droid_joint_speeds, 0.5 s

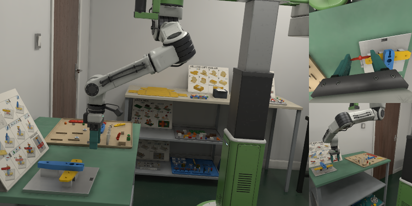R joints -102 82 119 97 -77 -62 -2, 577 328 113, 0 -1 -100, -1 100 -1, 59. Torso joints 607. Base. Camera 383 1546 528, -2 -98 -20, -100 0 7

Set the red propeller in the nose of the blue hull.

[0.11, -0.13, -0.08, -0.74, -0.25, 0.03, 0.69, 0.48, -0.004, 0.000, 0.000, 0.000]
